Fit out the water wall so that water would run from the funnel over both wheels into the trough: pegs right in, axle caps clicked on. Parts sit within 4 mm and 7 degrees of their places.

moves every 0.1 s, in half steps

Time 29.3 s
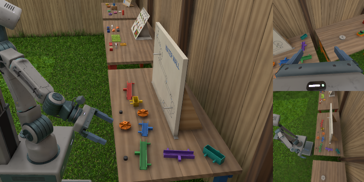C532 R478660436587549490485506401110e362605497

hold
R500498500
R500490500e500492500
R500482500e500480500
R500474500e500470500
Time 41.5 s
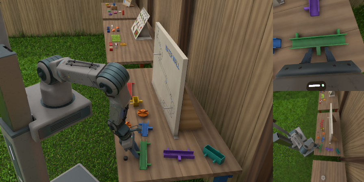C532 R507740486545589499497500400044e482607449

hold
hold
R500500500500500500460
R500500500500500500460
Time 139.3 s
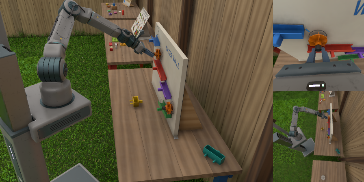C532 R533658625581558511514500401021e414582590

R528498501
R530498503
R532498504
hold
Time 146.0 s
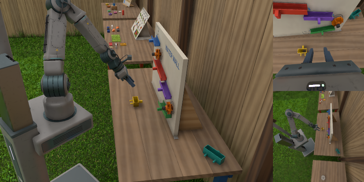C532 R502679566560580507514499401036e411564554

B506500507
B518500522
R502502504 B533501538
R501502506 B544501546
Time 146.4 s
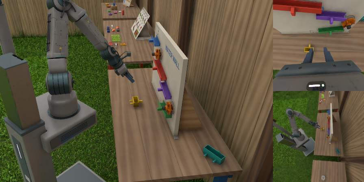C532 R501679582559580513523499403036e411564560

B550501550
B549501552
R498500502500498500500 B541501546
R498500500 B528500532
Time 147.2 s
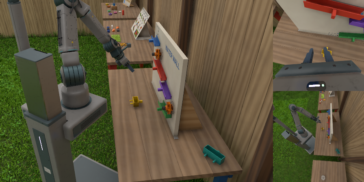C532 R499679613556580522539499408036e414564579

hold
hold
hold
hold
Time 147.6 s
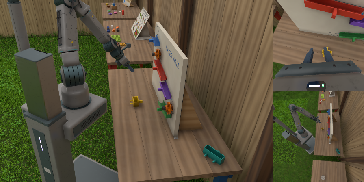C532 R499679614556580523539499408036e414564579

hold
hold
B500500500
R502500500502502500500
R504504498506510503500
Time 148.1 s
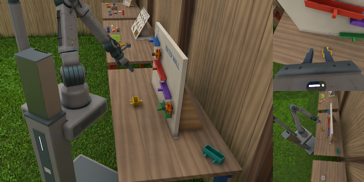C532 R499679614556580523539499408036e414564579

R508508497511522505500
R513514495519536510500
R517518492525548513500
R521524490530560515500
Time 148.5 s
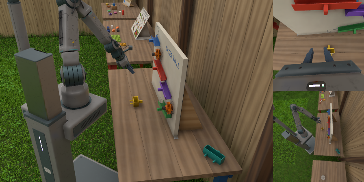C532 R502682613556581519515513402036e417566582

R523530491536570518500
R524536487540580519500
R524540485544588519500
R522546484548596521500
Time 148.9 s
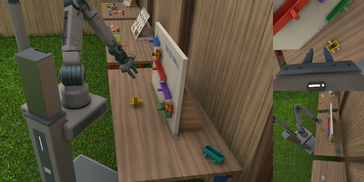C532 R507689610554583512458539418036e425569588

R522550482550602522500
R520554480550606522500
R514556481550608522500
R512556483550610520500
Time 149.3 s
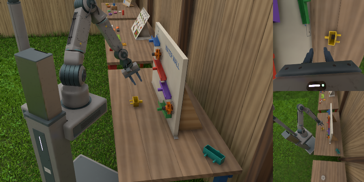C532 R511701606547588504412547490036e438574592

R510554485546608519500
R505552489542604519500
R503548490540600519500
R503544492536592518500e564516489
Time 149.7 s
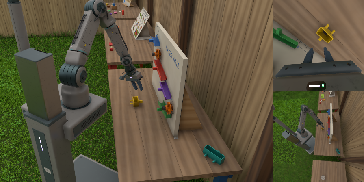C532 R512711604538593501426530560036e451579594

R503538494530582515500e558514486
R500530498525570513500e548514487
R498524500521558510500e537510490
R500516500515544508500e527508491
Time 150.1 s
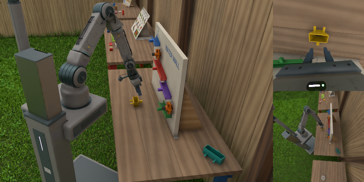C532 R512719603529596502470507595036e461582592

R502510500509528507500e519506494
R500506500506512505500e508504497
hold
R498500500500500500500
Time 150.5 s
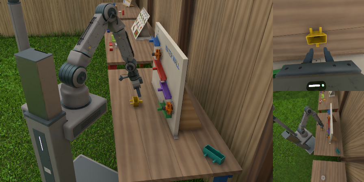C532 R512721603525597504487500599036e463583591

R500498500
hold
R502500498500500500508
hold
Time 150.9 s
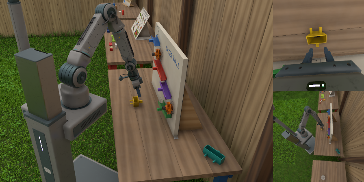C532 R512721603525597503487500599038e463583591

R500500500
hold
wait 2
R502504500
R504510498500500498500
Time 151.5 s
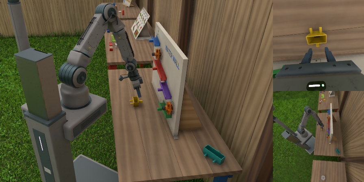C532 R512722603525597503487500599044e463583591

R508524497498500498500
R510538497498498498500
R512548499
R512550499
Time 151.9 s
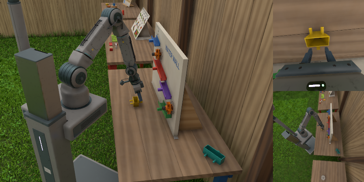C532 R514729602527596503487501599044e471588591

R508542499
R504530500
R502518500
hold
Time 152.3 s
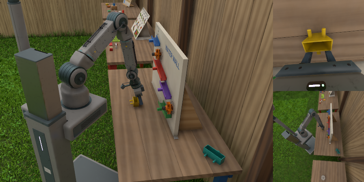C532 R515736602527596503487501599044e478594590

R500502500
hold
R500500500500500500460
R500500500500500500460
R500500500500500500460
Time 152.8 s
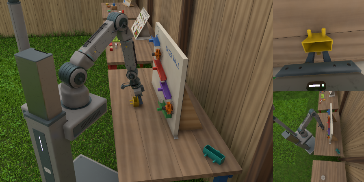C532 R515736602527596503487501599013e478594590

R500500500500500500487
hold
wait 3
R500496500
R500490500
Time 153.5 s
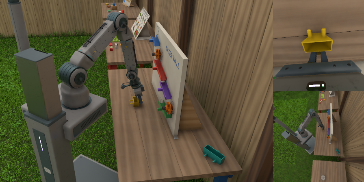C532 R516736602527596503487501599013e478594590

R500476502500494500500
R499468506500486500500
R498468514500472500500
R497476524498456500500
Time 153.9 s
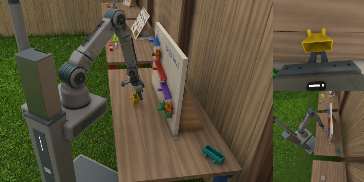C532 R515730604526596507472501596013e475589588

R497488530498442500500
R496496534500434500500
R496498532502432502500
R494498532500432502500
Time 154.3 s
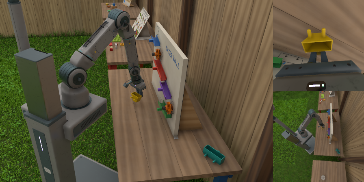C532 R514729611519597517431501572013e481588581

R492500533500430500500
R492500533502432500500
R495502530502436502500
R495508526500442500500
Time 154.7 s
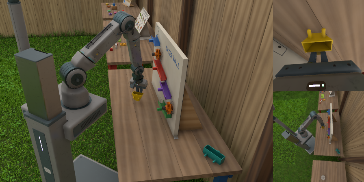C532 R513729617509597524407500536013e488591575

R494520519500456500500
R496528514500472500500
R499530506500486500500
R500524502
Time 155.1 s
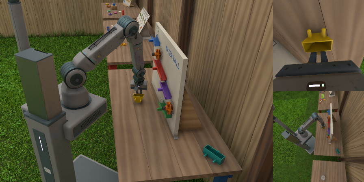C532 R512735620503597525401500512013e493596574

R500514500
hold
R500502500
hold
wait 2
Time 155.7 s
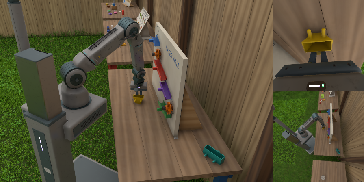C532 R512737620503597525401500513013e493598575

R500500500500500500521
hold
hold
hold
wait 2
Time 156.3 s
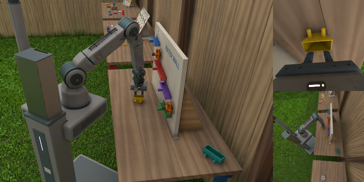C532 R512737620503597525401500513034e493598575

R500496498
R500490498
R496476496498500500500
R493462491494500501510
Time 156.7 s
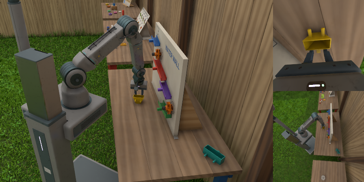C532 R512733620503597524401500513034e492596574

R482446484481500504500
R471440475467500504500
R463442474453500507500e397460573
R466452478443500508500
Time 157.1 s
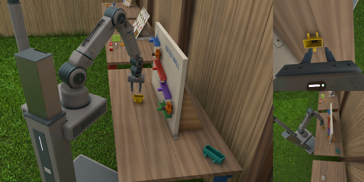C532 R506721614499600499401500513044e476586583

R490472497437500509500
R514492522437500509500
R532510538443500508500
R538518540455500505500
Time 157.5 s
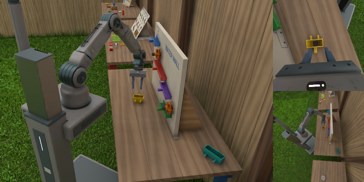C532 R509720619494590458401500513044e467598602

R527516527472498503500
R515508514486498500500
R506502505
R502500502498500500500
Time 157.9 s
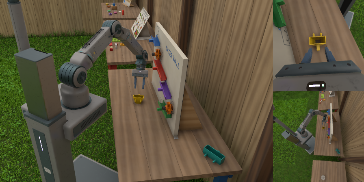C532 R512721622494586449401500512044e469610608

hold
hold
hold
R500504498
R502512496
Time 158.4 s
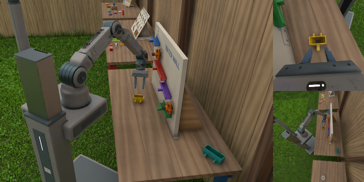C532 R512722622494586449401500512044e469610608

R503526490
R503538488498502500500
R502546486
R500548486
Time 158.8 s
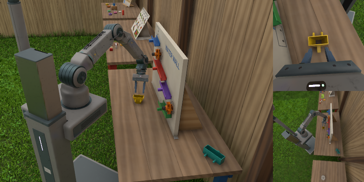C532 R513729620493585448401500513044e471615609

R497540488
R499530492
R500518496
R500508498
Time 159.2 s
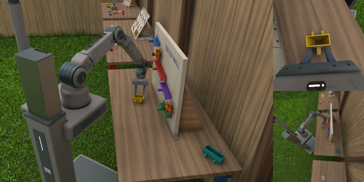C532 R513736618493585448401500513044e472619610

hold
R500500500500500500460
R500500500500500500460
R500500500500500500460
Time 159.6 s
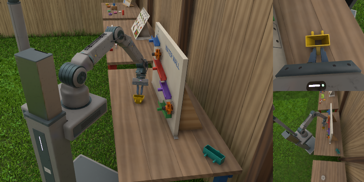C532 R513736618493585448401500513014e472620610

R500500500500500500486
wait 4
R500496498
R500488498
R500470500
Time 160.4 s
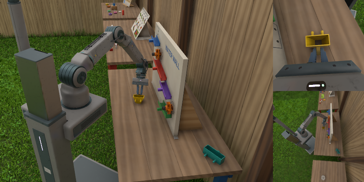C532 R513735618493585448401500513013e472619610

R498452502
R496432502500496500500
R494418503500492500500
R489406511498482500500
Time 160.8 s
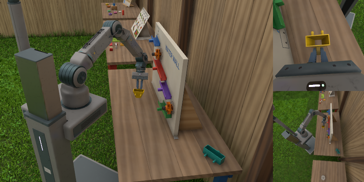C532 R512722618495585448401501510013e469608607

R480402516498470502500
R473398521498460502500
R469396525496454500500
R467394528496450500500
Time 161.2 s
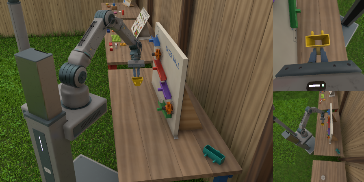C532 R507700623509585447401500483013e458592603

R466394530498450500500
R469394529498450500500
R469394529496450498500e442438459
R466394530496450498500e445444456
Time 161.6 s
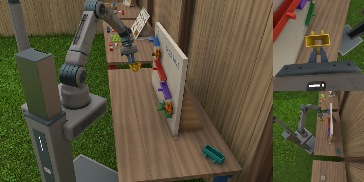C532 R500677629528584453414500448013e446578594

R466394532498452498500e453448450
R468394531498452500500e460450445
R474396531498450498500
R488404535500448498500
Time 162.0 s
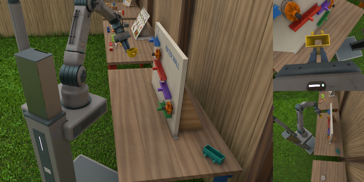C532 R493655636544583465439500421013e437567583

R508414539500448500500
R543428545502448502500
R571442550502446504500
R587448550502446504500
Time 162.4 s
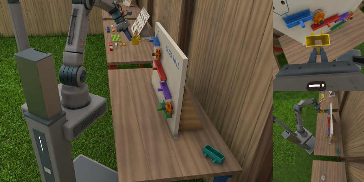C532 R501639646552584485474499404013e438563576

R589452550502446504500
R581458545504452502500
R566468538504462502500
R542480523502476502500
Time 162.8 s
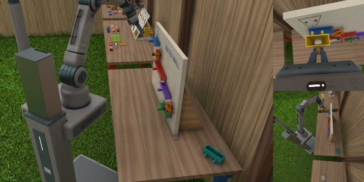C532 R518630655552585504507500400013e446565576

R521490512500486500500
R508496505
hold
hold
hold
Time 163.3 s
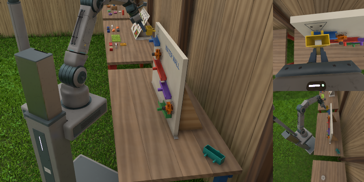C532 R520629657551586507514500401013e448566576

hold
R502500500
R508500503
R516500504
R521502506498500500500
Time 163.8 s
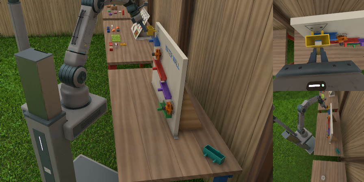C532 R523629658551586507513500401013e448566577

R526500505
R524500505
R516500502
R508500501
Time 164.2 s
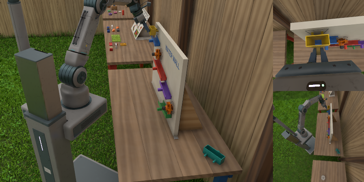C532 R527629658551586506513499401013e451568579

hold
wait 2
R504498500
R508498501
R516500502
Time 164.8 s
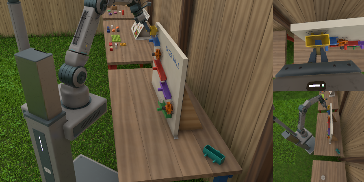C532 R528629659551586506514499401013e452569579

R522500502
R520500502
R512500501
hold
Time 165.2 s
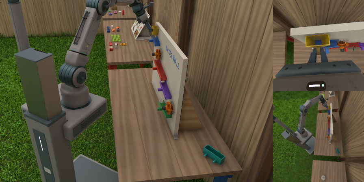C532 R531629659551586506514499401013e454570581

hold
R504500500500500500523
hold
hold
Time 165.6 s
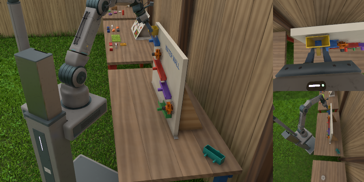C532 R531629659551586506514499401036e454571581

hold
hold
hold
R496500500
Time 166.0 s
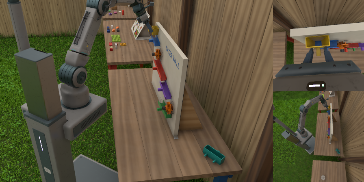C532 R531629659551586506513499401036e454571581

R488498499
R473496493
R457496485
R453496467500500498500
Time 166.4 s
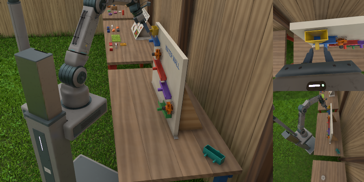C532 R525628657551586506514499401036e451568578

R458496447
R470496422500500496500
R485498404500500496500
R492500390500500496500
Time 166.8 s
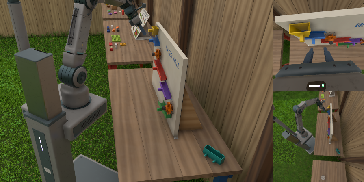C532 R520628642554584507514499401036e443559564

R494500389500502496500
R496500389501502494500
R496500389
R496500389498500496500
